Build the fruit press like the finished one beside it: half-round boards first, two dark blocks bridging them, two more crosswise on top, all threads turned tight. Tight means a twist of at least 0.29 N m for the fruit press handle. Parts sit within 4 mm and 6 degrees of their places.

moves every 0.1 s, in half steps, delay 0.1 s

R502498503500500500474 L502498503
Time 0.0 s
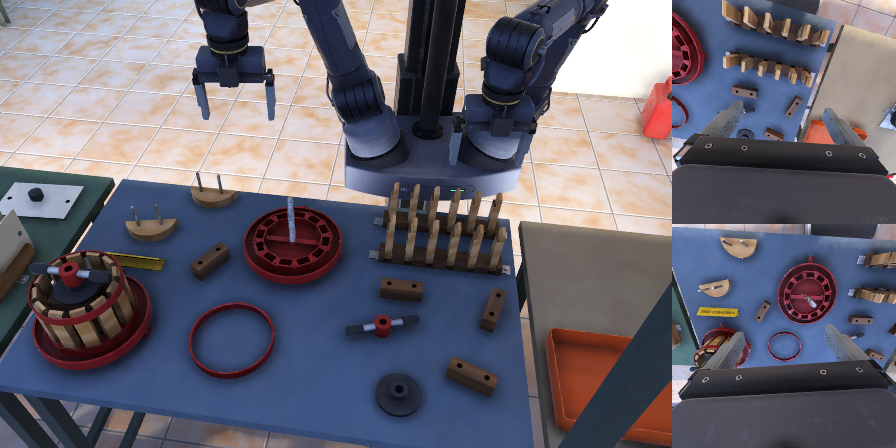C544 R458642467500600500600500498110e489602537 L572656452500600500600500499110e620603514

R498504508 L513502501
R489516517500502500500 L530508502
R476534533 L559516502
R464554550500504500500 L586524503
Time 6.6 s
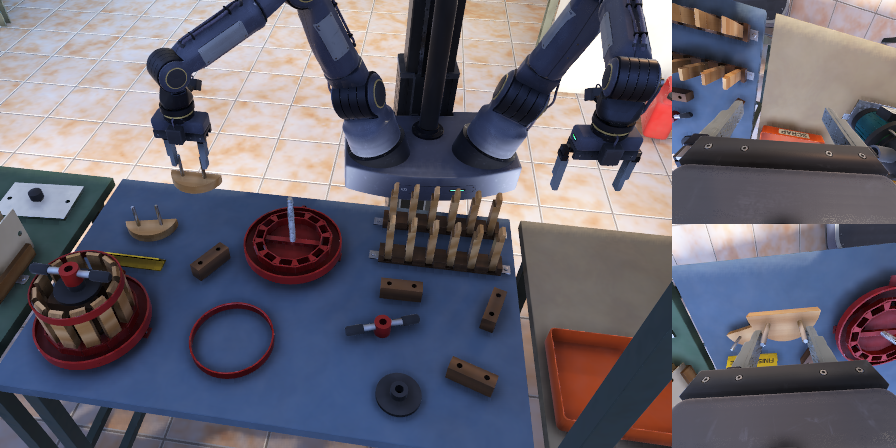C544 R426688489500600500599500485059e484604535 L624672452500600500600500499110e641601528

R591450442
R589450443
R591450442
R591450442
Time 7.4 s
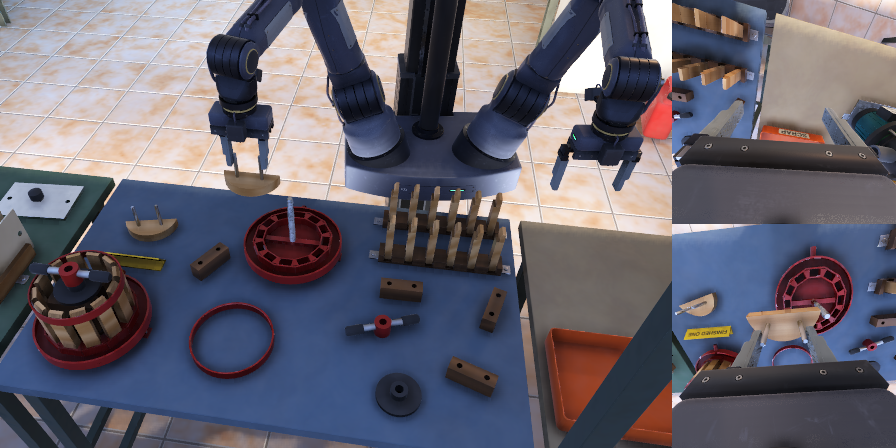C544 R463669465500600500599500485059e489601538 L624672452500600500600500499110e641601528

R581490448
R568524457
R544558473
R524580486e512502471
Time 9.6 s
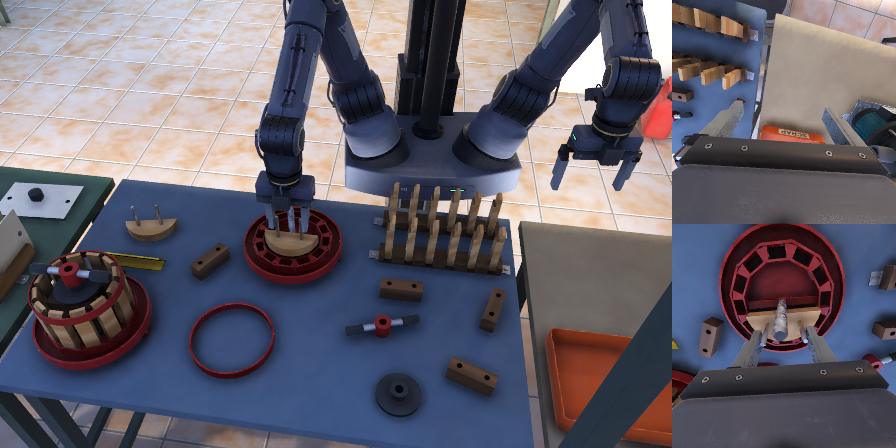C544 R478705456500600500599500484059e492604521 L624672452500600500600500499110e641601528

R501522502
R501520502
R501516502
R501510502
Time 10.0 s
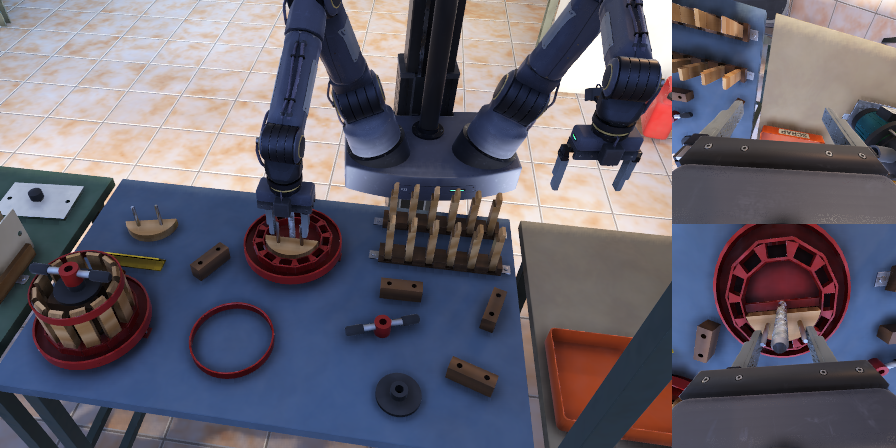C544 R478709456500600500599500484059e492605519 L624672452500600500600500499110e641601528

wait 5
R499498503
hold
hold
R499498503500500500513
hold
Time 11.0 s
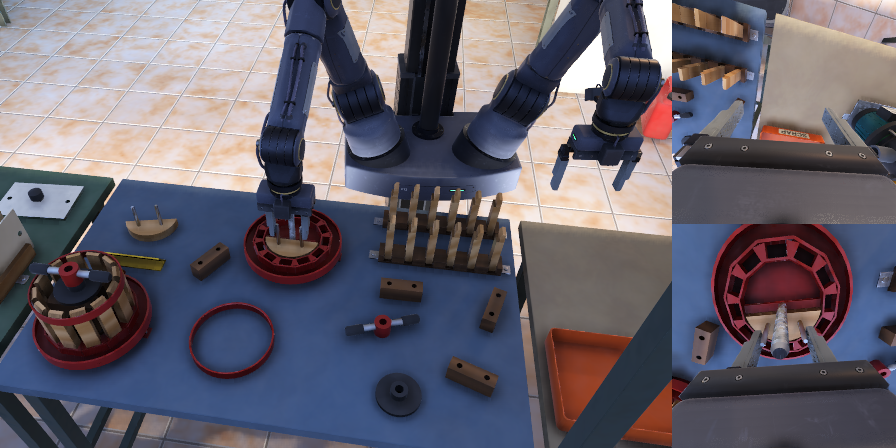C544 R478709456500600500599500484059e492605519 L624672452500600500600500499110e641601528

hold
hold
R500498500
hold
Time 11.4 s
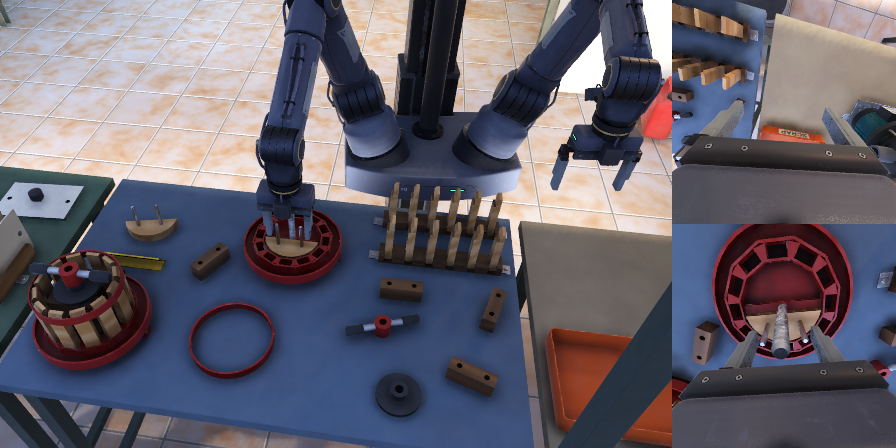C544 R478709456500600500599500484072e492605519 L624672452500600500600500499110e641601528

R501490502
R501474502
R498458504499502498500
R492448506499508498500
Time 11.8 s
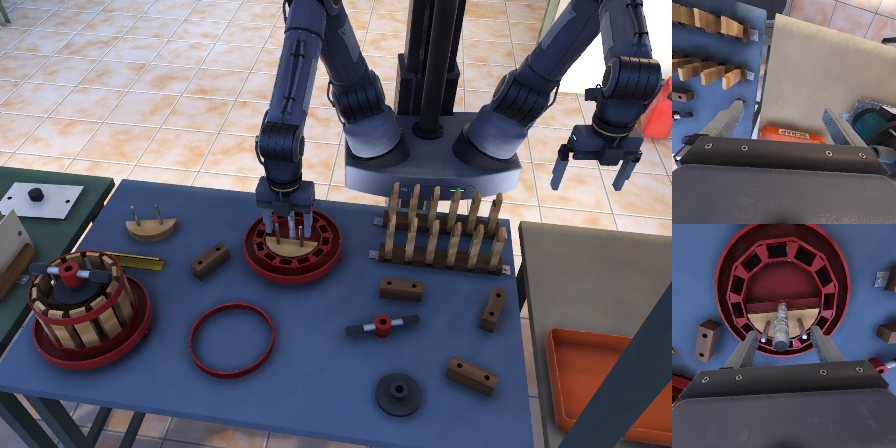C544 R478705456500600500599500484072e492605521 L624672452500600500600500499110e641601528

R477456508500524500512
R456476513500544500500
R438494519500560500500
R428504522500572500500
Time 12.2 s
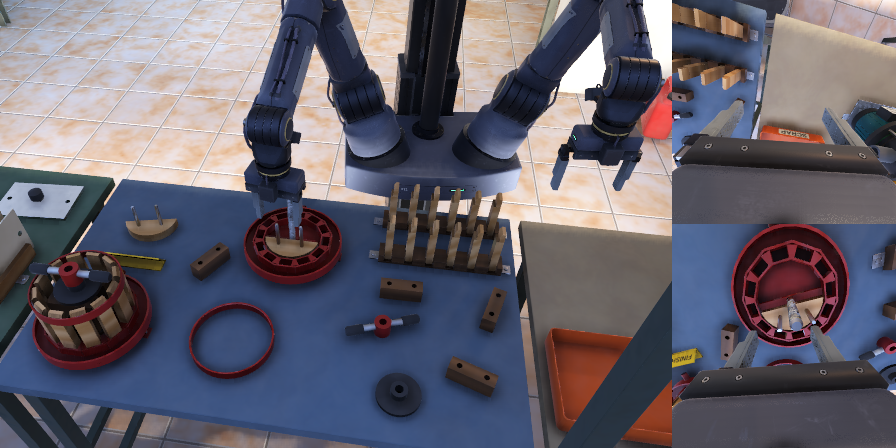C544 R470699458501600500591499458073e491604524 L624672452500600500600500499110e641601528

R422504523500578500500
R422504523500578500500
R423504525500576500500
R425504524501576502500
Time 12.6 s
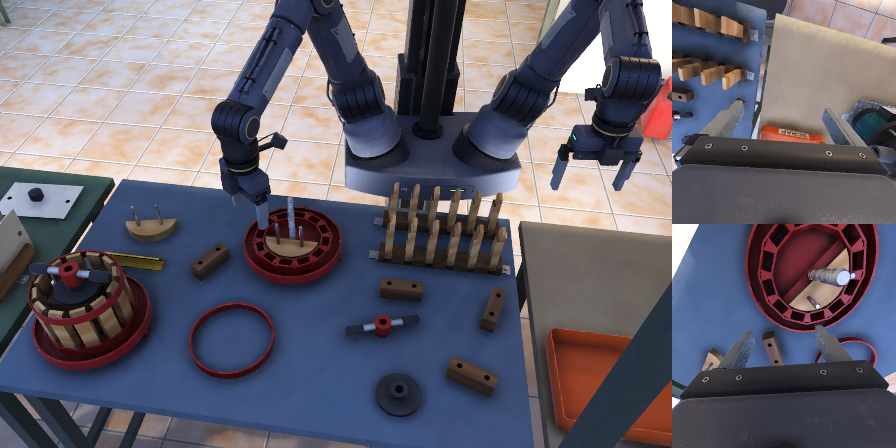C544 R454700463501600500555499416084e489605522 L624672452500600500600500499110e641601528

R422506523501576502500
R422506523500578500500
R422504523500578500500
R422502523500580500500
